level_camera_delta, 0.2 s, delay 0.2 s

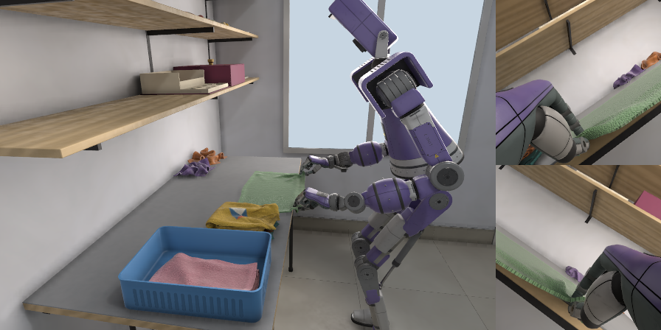R 256 559 1501, -72 69 -1, -69 -72 -1, 0, tips 16 41 122, 17 56 124, 6 45 62, -10 43 56. L 177 559 1129, -65 70 30, 63 72 -29, 0, tips 16 -39 123, 16 -57 125, 7 -44 65, -10 -42 58. Base. Camera 569, -1 32 95, 100 3 0

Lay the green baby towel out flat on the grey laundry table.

R505504499500500500507t499490502i498507501m500498511r500497509 L504503500500500500510t498509501i499494500m499501509r500501509 B500500500
